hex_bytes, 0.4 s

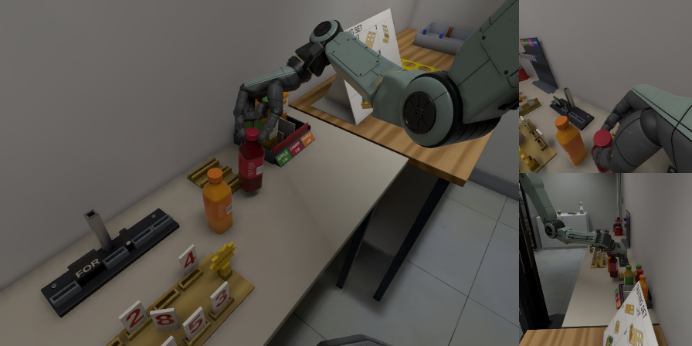R -9 415 584, -20 74 -64, -95 1 31, 13, tips 18 33 148, 21 76 150, 8 53 79, -13 50 71. Base. Camera 606, 1 68 74, 100 -2 0

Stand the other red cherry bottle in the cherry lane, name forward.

76C76A6A058C7D9AC4FFF8008008008008008007FF80D7F580080A7ED800800800
